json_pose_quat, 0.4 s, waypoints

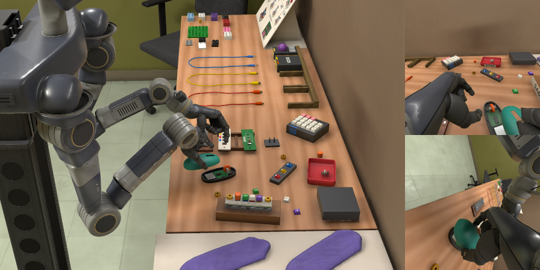R 372 83 90, 49 17 -86, -36 93 -2, 31, tips 16 15 124, 15 78 125, 7 45 63, -10 43 56, -22 42 51. L 427 179 93, 33 -43 -84, -90 -42 -13, 20, tips 15 -23 124, 15 -72 125, 6 -44 74, -10 -41 66, -21 -39 59. Base. Camera 401 -1336 1062, -1 85 -53, 100 0 -2
{"right": {"position": [0.372, 0.083, 0.090], "rotation": [0.263, -0.178, 0.947, 0.038], "gripper": 0.031, "thumb": [0.016, 0.015, 0.124], "index": [0.015, 0.078, 0.125], "middle": [0.007, 0.045, 0.063], "ring": [-0.010, 0.043, 0.056], "little": [-0.022, 0.042, 0.051]}, "left": {"position": [0.427, 0.179, 0.093], "rotation": [0.092, 0.801, -0.529, 0.265], "gripper": 0.020, "thumb": [0.015, -0.023, 0.124], "index": [0.015, -0.072, 0.125], "middle": [0.006, -0.044, 0.074], "ring": [-0.010, -0.041, 0.066], "little": [-0.021, -0.039, 0.059]}, "base": [0.000, 0.000, 0.000]}

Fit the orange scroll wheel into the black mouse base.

{"right": {"position": [0.389, 0.108, 0.083], "rotation": [0.262, -0.174, 0.948, 0.036], "gripper": 0.016, "thumb": [0.016, 0.033, 0.121], "index": [0.017, 0.060, 0.122], "middle": [0.007, 0.045, 0.062], "ring": [-0.010, 0.043, 0.055], "little": [-0.021, 0.041, 0.051]}, "left": {"position": [0.403, 0.253, 0.106], "rotation": [0.094, 0.803, -0.524, 0.268], "gripper": 0.021, "thumb": [0.015, -0.022, 0.124], "index": [0.015, -0.071, 0.125], "middle": [0.006, -0.044, 0.073], "ring": [-0.010, -0.041, 0.065], "little": [-0.021, -0.039, 0.060]}}
